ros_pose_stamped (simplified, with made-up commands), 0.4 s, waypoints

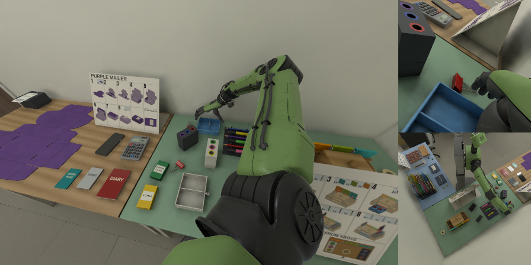R 452 -549 48, -3 4 -100, 86 51 -1, 96, tips 15 -32 111, 21 125 112, 4 125 113, -13 126 108. Base. Head -49 46. Camera 103 -61 563, 46 -52 -72, -75 -66 0
pose: {position: {x: 0.4516, y: -0.5486, z: 0.0477}, orientation: {x: -0.497, y: -0.867, z: -0.010, w: 0.024}}
gripper: {position: 0.0960}
thumb: {thumb_x: 0.0152, thumb_y: -0.0318, thumb_z: 0.1112}
index: {index_x: 0.0212, index_y: 0.1248, index_z: 0.1115}
middle: {middle_x: 0.0041, middle_y: 0.1252, middle_z: 0.1127}
ring: {ring_x: -0.0129, ring_y: 0.1256, ring_z: 0.1083}
base: {forward: 0.0000, left: 0.0000, turn_left: 0.000}
head: {pan: -0.851, tilt: 0.800}

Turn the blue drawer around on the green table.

pose: {position: {x: 0.4523, y: -0.5495, z: 0.0230}, orientation: {x: -0.496, y: -0.868, z: -0.013, w: 0.027}}
thumb: {thumb_x: 0.0152, thumb_y: -0.0322, thumb_z: 0.1114}
index: {index_x: 0.0211, index_y: 0.1243, index_z: 0.1118}
middle: {middle_x: 0.0041, middle_y: 0.1262, middle_z: 0.1125}
